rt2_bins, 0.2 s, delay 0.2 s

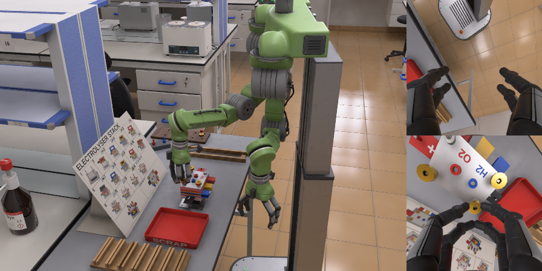R 410 123 123, 6 3 -100, -47 88 0, 17, tips 19 -15 146, 18 19 146, -18 5 142, -18 -5 142. L 113 347 131, 0 0 -100, -83 56 0, 93, tips 18 54 147, 18 -54 147, -18 -55 146, -18 55 147. Base. Camera 180 1517 1076, 8 -88 -48, -100 -8 -4

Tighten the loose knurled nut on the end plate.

0 126 121 129 128 128 38 249 129 126 129 128 130 129 128 130 129 128 126 129 128 128 128 128 128 128 67 128 128 128 128 128 128 128 128 128 128 128 128 128 128 128
